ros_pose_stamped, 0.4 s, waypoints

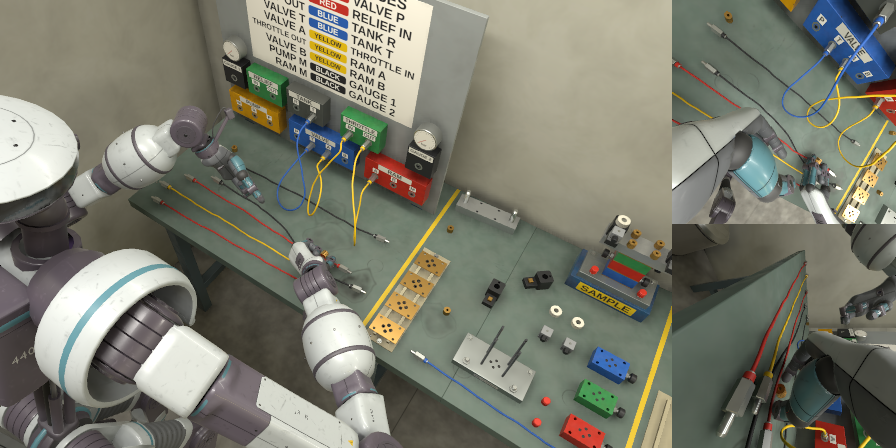R 598 -182 819, 77 -8 -64, 11 99 0, 20, tips 21 30 153, 23 86 155, 9 54 93. L 575 14 967, -16 -90 -40, -39 -32 87, 17, tips 21 -32 153, 23 -86 156, 8 -54 93. Base. Camera -68 -651 2067, 50 32 -80, 56 -83 2
right_pose: {position: {x: 0.5982, y: -0.1825, z: 0.8195}, orientation: {x: 0.050, y: 0.903, z: -0.022, w: 0.426}}
right_gripper: {position: 0.0200}
right_thumb: {thumb_x: 0.0209, thumb_y: 0.0297, thumb_z: 0.1533}
right_index: {index_x: 0.0228, index_y: 0.0858, index_z: 0.1545}
right_middle: {middle_x: 0.0087, middle_y: 0.0544, middle_z: 0.0926}
left_pose: {position: {x: 0.5752, y: 0.0136, z: 0.9666}, orientation: {x: 0.810, y: -0.209, z: 0.044, w: 0.546}}
left_gripper: {position: 0.0172}
left_thumb: {thumb_x: 0.0212, thumb_y: -0.0322, thumb_z: 0.1532}
left_index: {index_x: 0.0232, index_y: -0.0856, index_z: 0.1556}
left_middle: {middle_x: 0.0084, middle_y: -0.0539, middle_z: 0.0931}
base: {forward: 0.0000, left: 0.0000, turn_left: 0.000}

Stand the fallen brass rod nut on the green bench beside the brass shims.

right_pose: {position: {x: 0.5980, y: -0.1833, z: 0.8195}, orientation: {x: 0.053, y: 0.903, z: -0.023, w: 0.425}}
right_gripper: {position: 0.0112}
right_thumb: {thumb_x: 0.0215, thumb_y: 0.0368, thumb_z: 0.1535}
right_index: {index_x: 0.0229, index_y: 0.0807, index_z: 0.1546}
right_middle: {middle_x: 0.0087, middle_y: 0.0547, middle_z: 0.0931}
left_pose: {position: {x: 0.5754, y: 0.0136, z: 0.9666}, orientation: {x: 0.811, y: -0.205, z: 0.046, w: 0.546}}
left_gripper: {position: 0.0169}
left_thumb: {thumb_x: 0.0209, thumb_y: -0.0314, thumb_z: 0.1532}
left_index: {index_x: 0.0231, index_y: -0.0854, index_z: 0.1556}
left_middle: {middle_x: 0.0084, middle_y: -0.0540, middle_z: 0.0933}
base: {forward: 0.0002, left: 0.0005, turn_left: 0.001}
